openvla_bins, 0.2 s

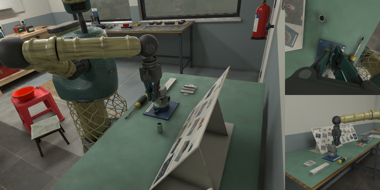R 50 4 862, 13 84 52, -86 -17 49, 7. Camera 574, -13 -85 -51

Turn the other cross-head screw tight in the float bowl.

132 130 127 128 127 127 0
